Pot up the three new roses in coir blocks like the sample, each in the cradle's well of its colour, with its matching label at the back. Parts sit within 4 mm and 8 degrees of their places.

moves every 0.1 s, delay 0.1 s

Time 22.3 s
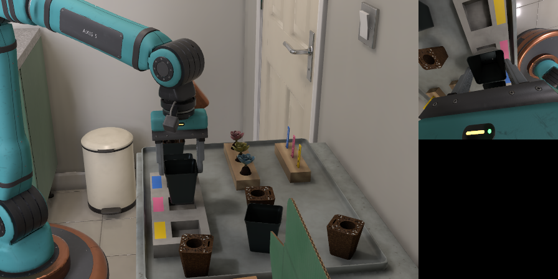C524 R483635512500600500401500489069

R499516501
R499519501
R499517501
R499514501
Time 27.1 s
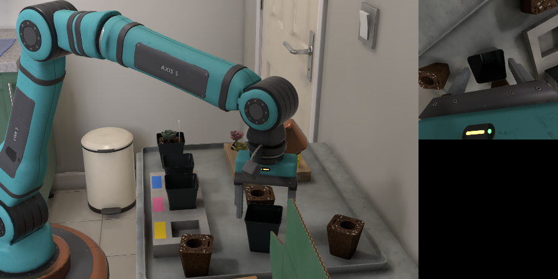C524 R524645483500600500402500519085

hold
R499498501500500500483
hold
hold
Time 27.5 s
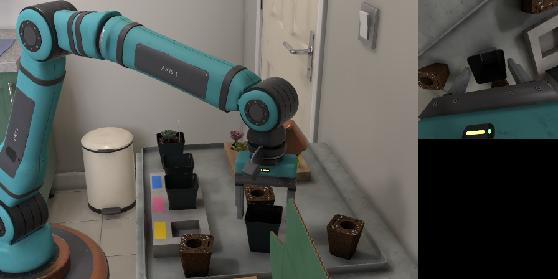C524 R524645483500600500402500519071

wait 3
R497488500
R495477501500499499500
R486465502500497499500
R475461504500495499500
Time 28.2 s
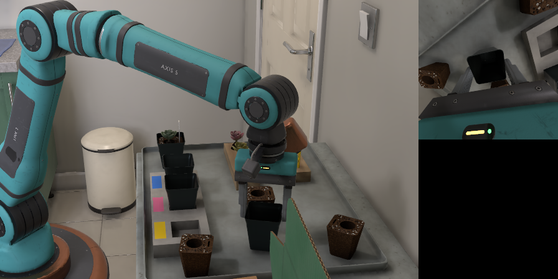C524 R523643483500600500402500519069

R461465506500492500500
R449472507500489500500
R440483508500486500500
R435492508500485500500
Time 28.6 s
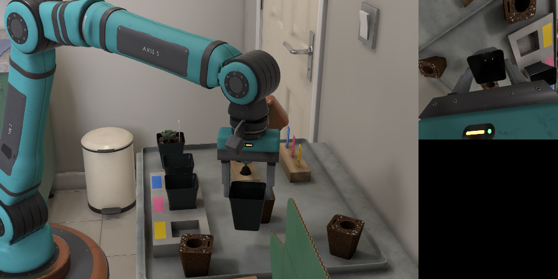C524 R514632484500600500401500511069

R435500509500486500500
R440505508499487501500
R453510507499490501500
R468512505500493501500
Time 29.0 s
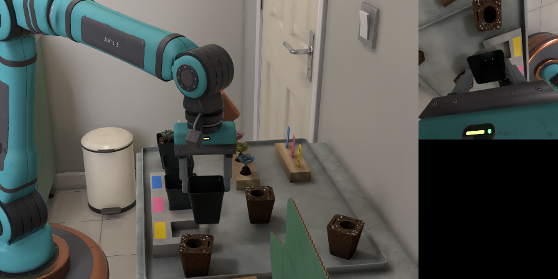C524 R493631486501600500400501495069

R482509503
hold
R496500501500499500500
R498499501
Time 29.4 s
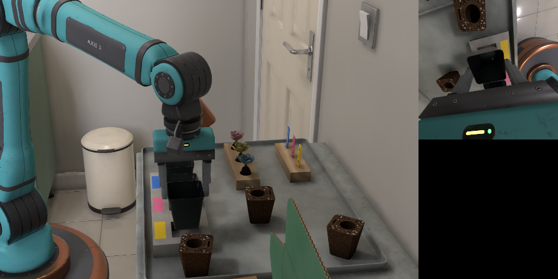C524 R486635487500600500401500489069

hold
hold
R499504501
R499509501
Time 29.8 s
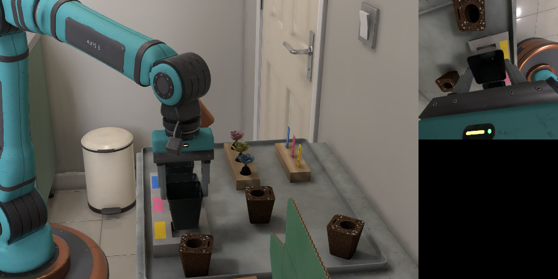C524 R485635487500600500401500489069

R500516501
R500519501
R500518501
R499514501
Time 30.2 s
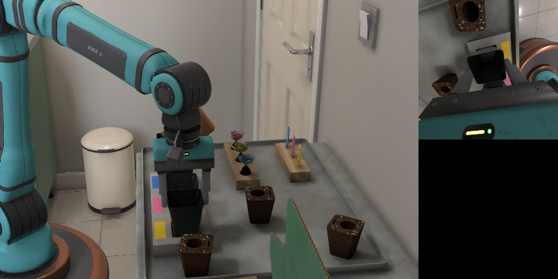C524 R486640487500600500401500489069

R499508501
hold
hold
hold
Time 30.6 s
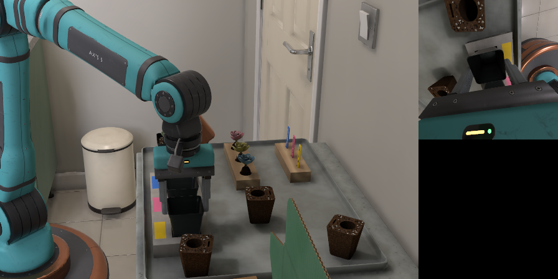C524 R485643488500600500401500489069

R499499500500501500517
hold
hold
hold
hold
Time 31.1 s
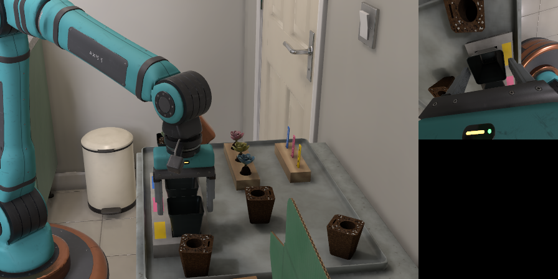C524 R485644487500600500401500490086

hold
R499489498500501500500
R500480492499504500500
R503476480499511500500
R505479467500518500460
R507487458500523500460
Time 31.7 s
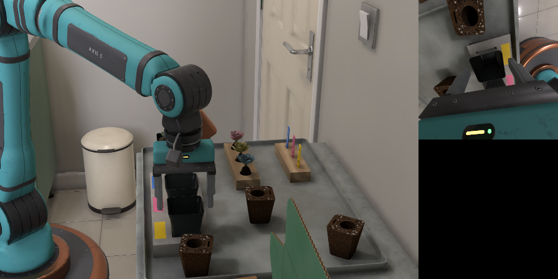C524 R486639485500600500400500493086

R507494453500525500460
R507502454500524500460
R506509457499523500464
R505517468499517500500
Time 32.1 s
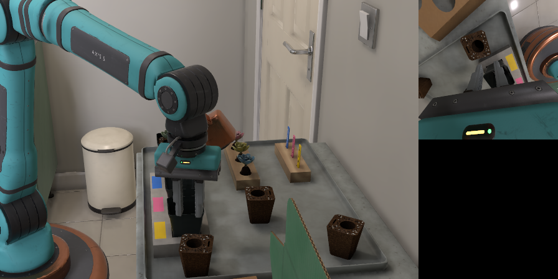C524 R488637471500600500402500519015

R503520481499510500500
R500516492
hold
hold
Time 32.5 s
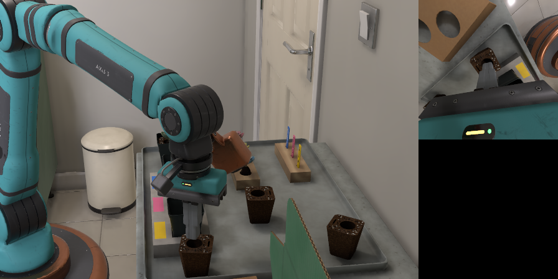C524 R490642463499600500406499534000

hold
hold
hold
R501500502500501499500
R502501503
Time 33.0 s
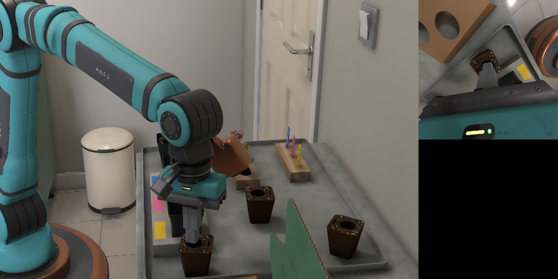C524 R490644462499600500406500534000

R502503503
R501505502
R500506501
R500506500
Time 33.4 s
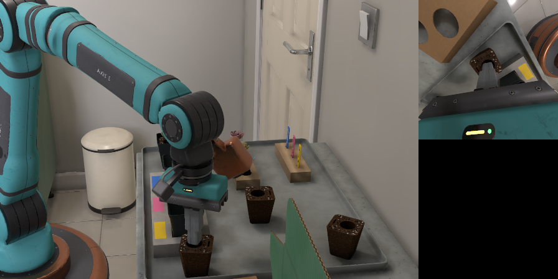C524 R491645463500600500406500535000

R499506501
R499506501
R499506501
R499504501
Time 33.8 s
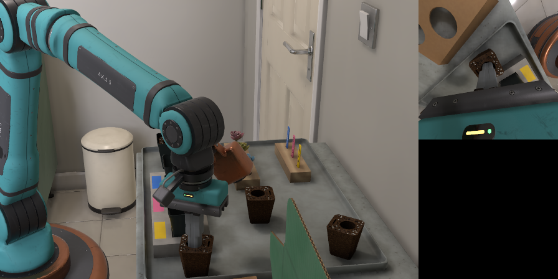C524 R491648463500600500406500535000

R499502501500500500510
R499500501500500500508
hold
hold
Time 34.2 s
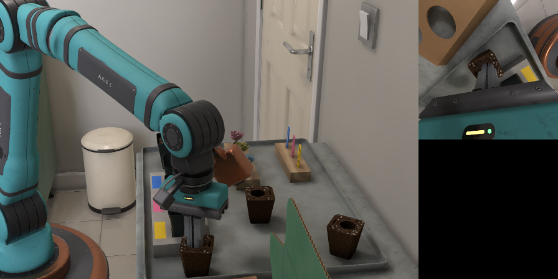C524 R491649463500600500406500535002

hold
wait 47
R499488501
R498476501
R498458503
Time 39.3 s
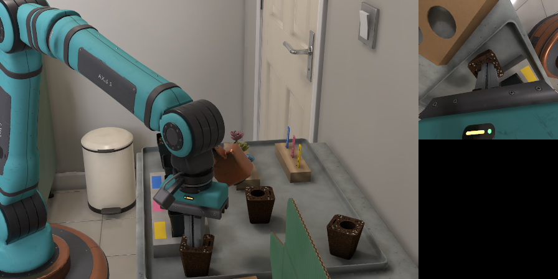C524 R491648463500600500406500535002

R497445505500499500500
R497440510500498500500
R495442516500496500500
R492456528500493500500
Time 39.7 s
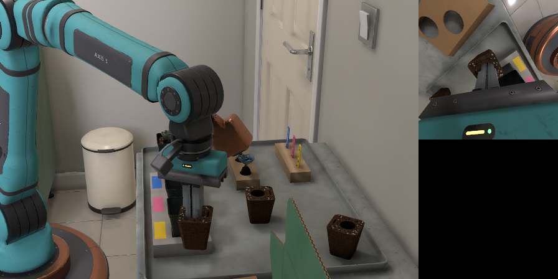C524 R490632465500600500406500533002

R489471538500491500500
R486487548500489500500
R485497552500488500500
R487504545500490500500
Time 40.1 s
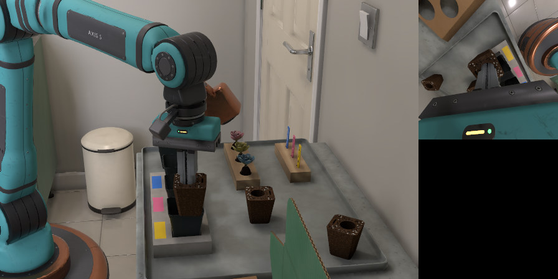C524 R487623476500600500403500524002

R490508534501492500500
R494507519
R497504509
hold
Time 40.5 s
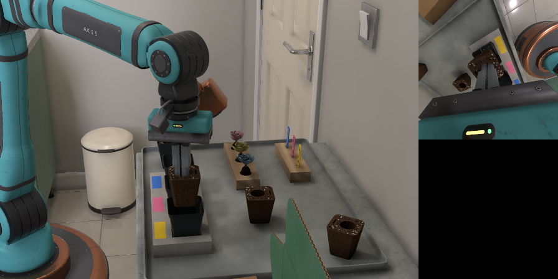C524 R485625487500600500401500516002

hold
hold
R499504501499499500500
R499511502
R499523502
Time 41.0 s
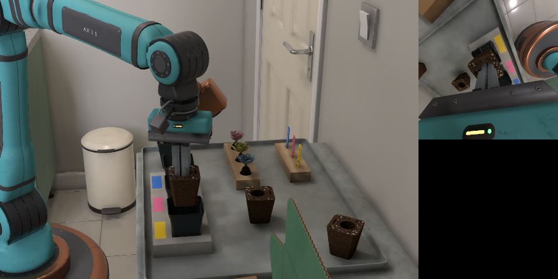C524 R484626487500600500401500515002

R499532501500499500500
R499539501
R499541501
R499535501
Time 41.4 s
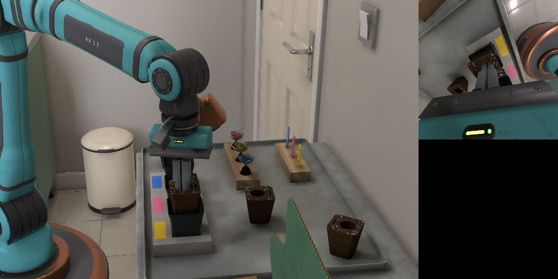C524 R485635487500600500401500514002

R499527501
R499516501
hold
hold
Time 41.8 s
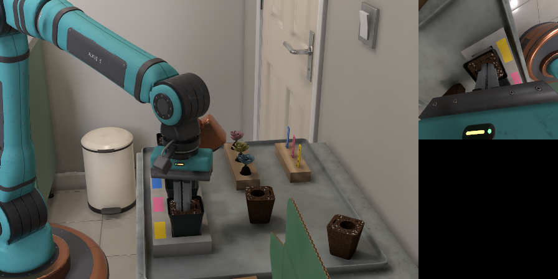C524 R485645487500600500401500514002

hold
R499498500
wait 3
R499499501500500500495
hold
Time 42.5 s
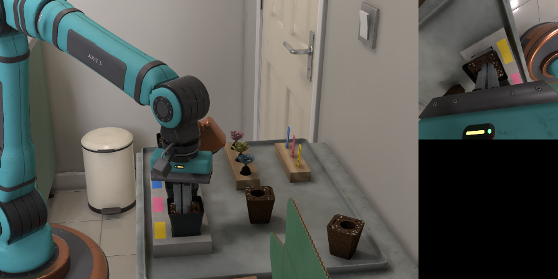C524 R484646487500600500401500514002

hold
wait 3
R499498501500501499500
hold
R499498501500502499500
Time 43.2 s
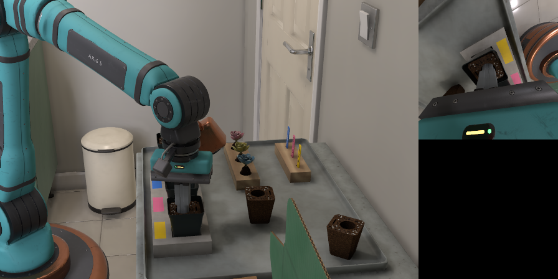C524 R485646487500600500401500514000

R499498500500501500510
R499498500500501500508
hold
hold
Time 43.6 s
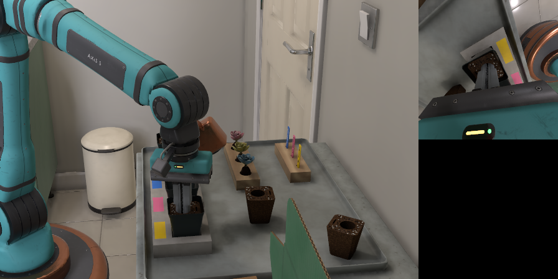C524 R485646487500600500401500516003

R499497501
hold
R499498501500499500500
hold
R498500501
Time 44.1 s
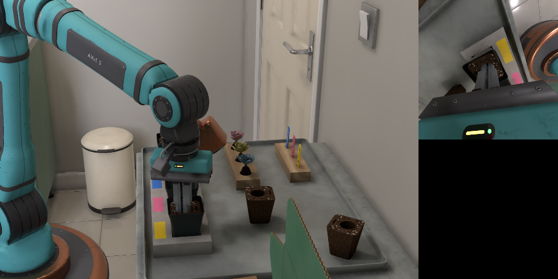C524 R485645487500600500401500516003

hold
hold
hold
hold
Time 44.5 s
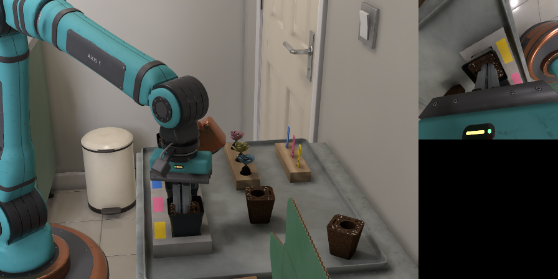C524 R484646487500600500401500515003

R499498501499500500495
hold
hold
hold
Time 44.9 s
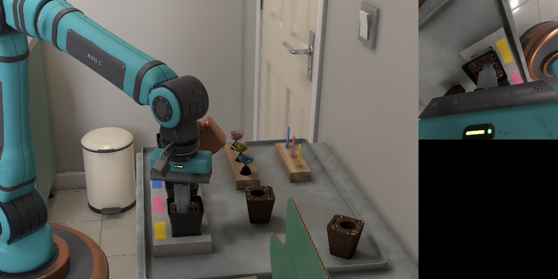C524 R484646487500600500401500515000

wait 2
R499488501
R500476501
R504466500
R510463499501498500500
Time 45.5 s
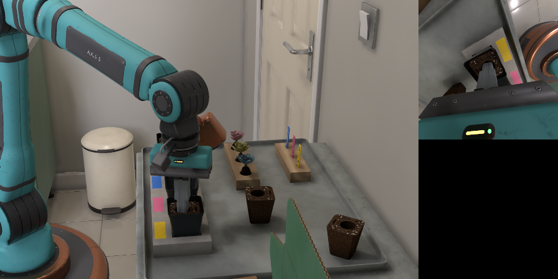C524 R484642487500600499401500515000

R527469497501496500500
R543477495501493500500
R558486493500492500500
R565491491500491500500
